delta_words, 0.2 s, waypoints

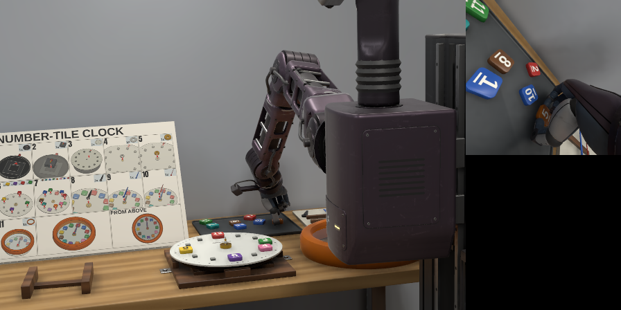R 86 494 1834, 26 97 1, -1 0 100, 13, tips 14 21 90, 14 56 91, 5 37 62, -8 34 56, -18 33 50. Base. Camera 1276, -1 17 99, 100 4 0

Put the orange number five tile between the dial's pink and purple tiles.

R left 1 up 16 near 5 cw 1 close 13t501513496i502489496m500500496r500500497l501501497 B500500500
